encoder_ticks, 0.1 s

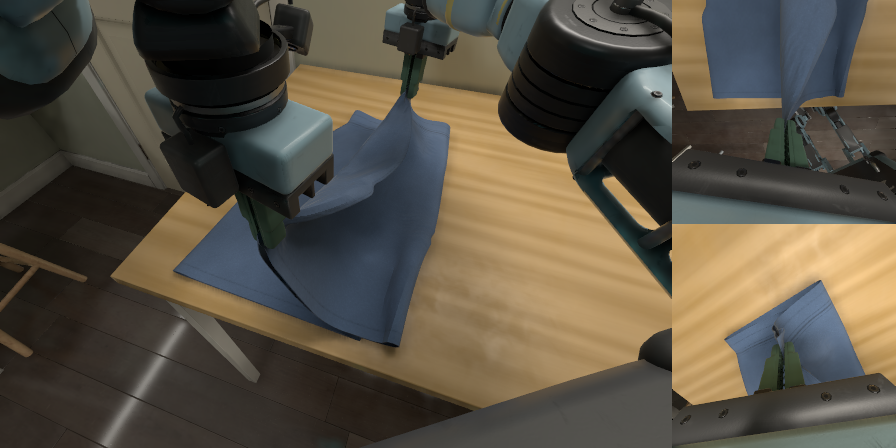R joints 133 8 -96 11 96 -97 54, 722 -286 884, 0 0 -100, -78 -62 0, 4. L joints 142 14 -81 106 110 -98 47, 400 -1 956, 0 1 -100, -74 -67 0, 3. Torso joints 278. Base. Head -14 52. Camera 226 -19 1171, 60 -15 -78, -25 -97 0
3558,2141,955,2170,3145,949,2663,4,3667,2205,1123,3257,3301,937,2583,3,278,0,0,2048,1885,2635

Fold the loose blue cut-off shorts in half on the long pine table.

3558,2142,955,2169,3145,948,2662,3,3668,2202,1123,3256,3301,936,2583,2,278,12,22,2036,1886,2636
